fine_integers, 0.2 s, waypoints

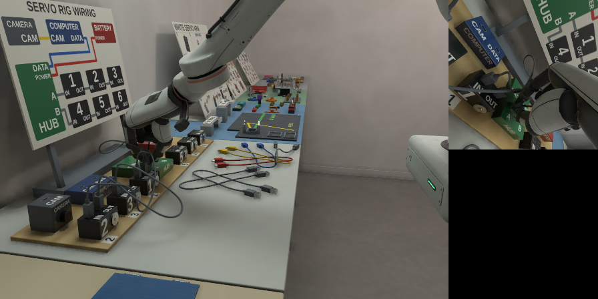R 762 -61 64, 10 -48 -87, 99 0 11, 0, tips 25 66 173, 33 92 180, 8 53 98, -14 52 85, -30 52 79. Base. Camera 396 795 344, 21 -94 -28, -98 -22 1
76241,-6096,6354,19226,18770,-3825,0,2548,6576,17288,3265,9228,17977,793,5254,9776,-1392,5225,8500,-2995,5217,7948,0,0,0

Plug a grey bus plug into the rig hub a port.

76037,-6216,5250,19205,18901,-4065,0,3511,7301,17174,3069,7399,17457,793,5256,9771,-1399,5148,8575,-2911,5227,7943,10,9,4
